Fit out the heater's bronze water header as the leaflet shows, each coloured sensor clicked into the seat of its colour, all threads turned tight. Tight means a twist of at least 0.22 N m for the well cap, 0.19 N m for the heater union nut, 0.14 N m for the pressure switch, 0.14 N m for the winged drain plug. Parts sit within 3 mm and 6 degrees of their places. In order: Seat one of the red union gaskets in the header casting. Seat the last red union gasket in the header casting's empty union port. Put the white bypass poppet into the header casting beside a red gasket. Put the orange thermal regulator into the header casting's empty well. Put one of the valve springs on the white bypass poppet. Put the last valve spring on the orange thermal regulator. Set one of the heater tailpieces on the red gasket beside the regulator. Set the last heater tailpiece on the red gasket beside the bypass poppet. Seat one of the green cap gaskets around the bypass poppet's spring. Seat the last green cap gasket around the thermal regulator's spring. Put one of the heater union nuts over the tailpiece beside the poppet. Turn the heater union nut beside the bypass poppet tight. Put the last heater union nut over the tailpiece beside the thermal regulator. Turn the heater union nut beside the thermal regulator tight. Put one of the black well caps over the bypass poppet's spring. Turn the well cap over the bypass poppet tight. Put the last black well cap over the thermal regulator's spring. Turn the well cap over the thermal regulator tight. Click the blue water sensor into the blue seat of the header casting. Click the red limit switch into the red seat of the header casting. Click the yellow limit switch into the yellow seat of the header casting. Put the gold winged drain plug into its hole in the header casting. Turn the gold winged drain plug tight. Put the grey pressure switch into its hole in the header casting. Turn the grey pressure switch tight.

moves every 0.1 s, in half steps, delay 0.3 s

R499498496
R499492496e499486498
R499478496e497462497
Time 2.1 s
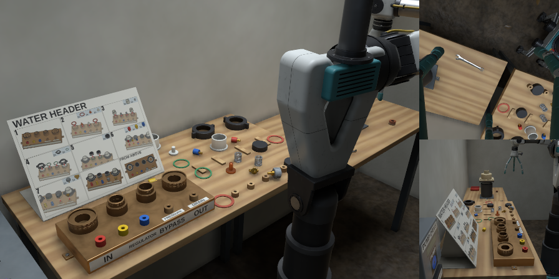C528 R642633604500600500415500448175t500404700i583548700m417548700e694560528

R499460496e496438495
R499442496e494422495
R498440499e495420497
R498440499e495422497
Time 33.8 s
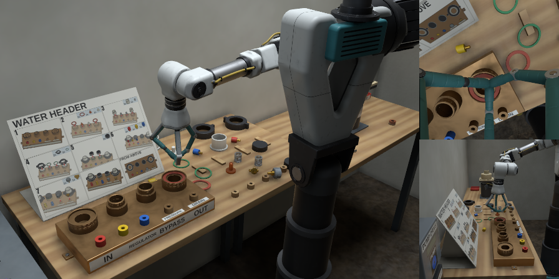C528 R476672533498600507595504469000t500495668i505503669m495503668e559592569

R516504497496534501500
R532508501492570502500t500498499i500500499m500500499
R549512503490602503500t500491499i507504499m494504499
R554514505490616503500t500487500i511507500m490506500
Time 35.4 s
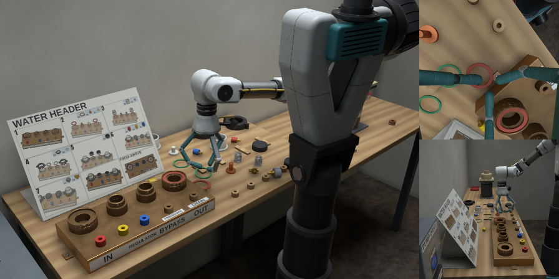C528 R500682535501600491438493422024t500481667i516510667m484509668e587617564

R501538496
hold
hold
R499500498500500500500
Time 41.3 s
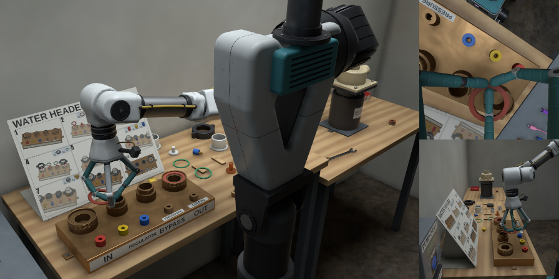C528 R440671476503599488425495434005t500493666i508503667m491505667e523614521

hold
hold
hold
hold
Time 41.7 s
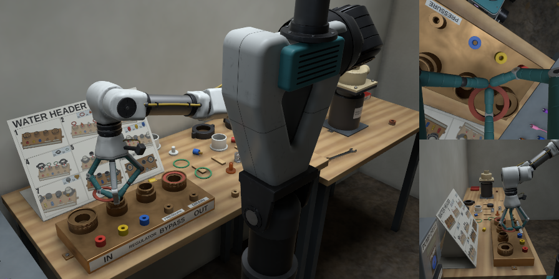C528 R442671477503599488425494434005t500492666i508503667m490505667e522614521

hold
hold
R483504490497524497500 B500500500
R465510479493552492500
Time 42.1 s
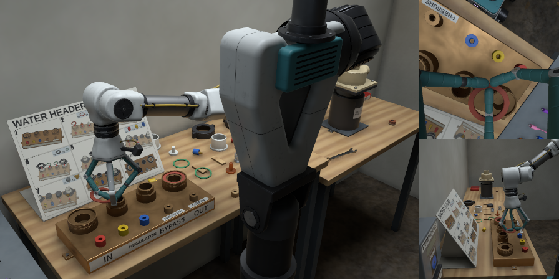C528 R441671476503599488425494434005t500493666i508503667m490505667e522614520

R443516469490580486500
R431520464488596481500
R424522462489604478500
R427522463489606476500
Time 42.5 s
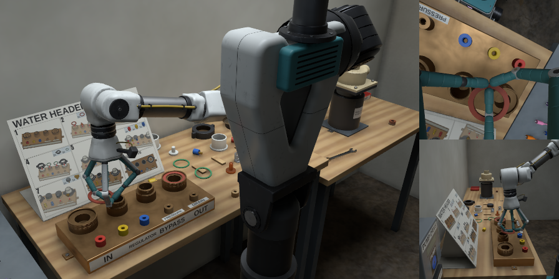C528 R436672474504599484412496453005t500493666i508503667m490505667e519616516

R436520465491594478500
R448516471492576479500
R467510480494548487500
R483504490498526494500
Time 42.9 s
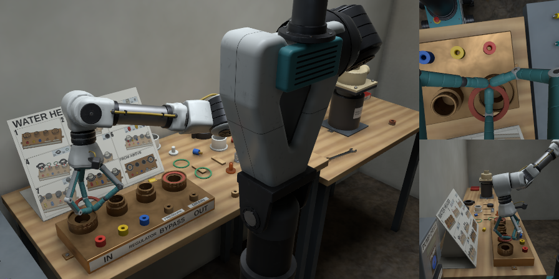C528 R425676468505597475401507508005t500493666i508503667m490505667e510618503

hold
hold
R501498498
hold
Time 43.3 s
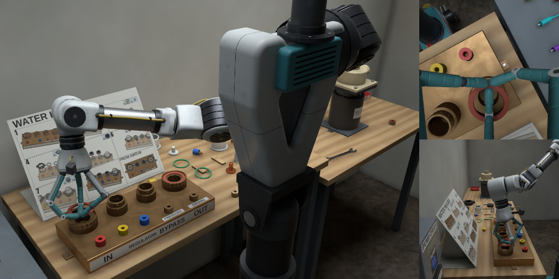C528 R420677466505596472405514529005t500493666i508503667m490505667e507618499

R501504498500498500500
R503514497502496499500
R503524497
R501530498
R501524498
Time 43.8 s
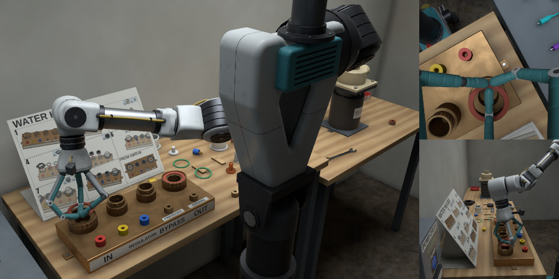C528 R420678466505596472405513529005t500493666i508503667m490505667e507618499

hold
hold
hold
R499500498
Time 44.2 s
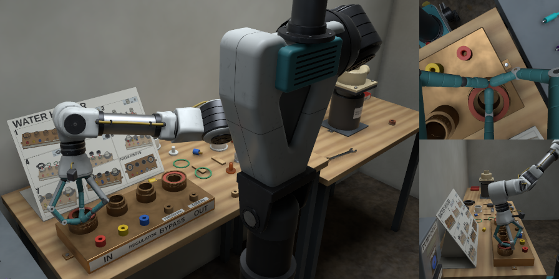C528 R421682466505596473405513528005t500493666i508503667m490505667e508619498

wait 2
R501496496499500498500i496501498m505497497
Rt500501500i499500499m502499499
R499494496t500499500i501500500m499500500
R499492498t500498500i501501500m499500500
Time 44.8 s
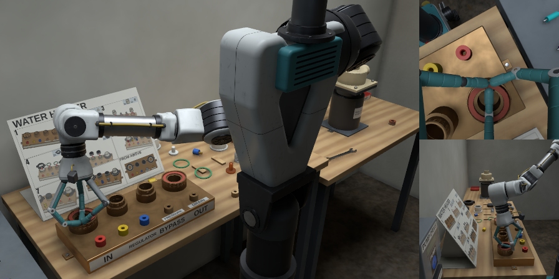C528 R421683466505596473405513528005t500493666i508503667m490505667e508619498

R499484498502498501500t500497500i502501500m499501500
R500476500507498502500t500497500i503502500m499501499
R498474509516498504500t500494500i506503500m496503499
R497480518523498506500t500489501i510506501m491505500
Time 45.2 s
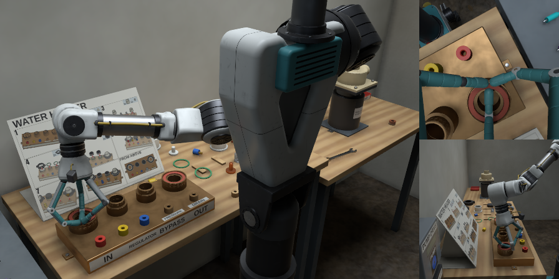C528 R421682466506596472405514528008t500491666i509504667m488506668e507619498

R495486524529498506500t500485501i513508500m488507500
R494492529531498506500t500488501m492505500
R492494529531498506500i505504500
R493496527529500506500
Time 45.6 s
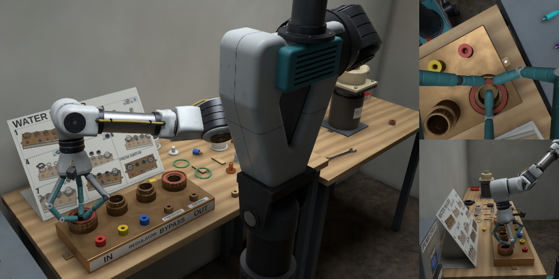C528 R420679468504598480404509528026t500481667i517509668m482510668e507618499

R497498518520500505500
hold
R500498500
hold
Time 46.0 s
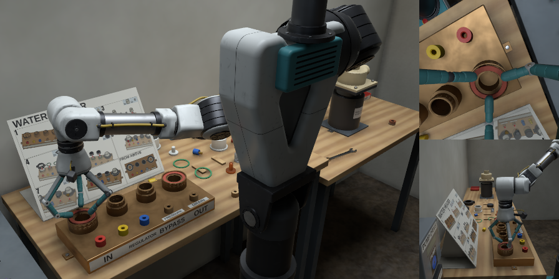C528 R419678474501600497404502528042t500472667i524514667m476514668e506616500

hold
R499498498
hold
hold
R500498500
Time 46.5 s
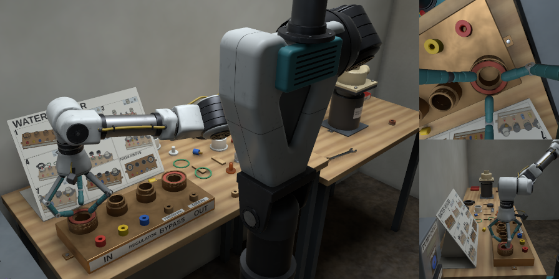C528 R419678475500600500404500528042t500472667i524514667m476514668e506616500

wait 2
R501512498
R501524498
R501534498
R501536498
R501534498
R501530498e502502499
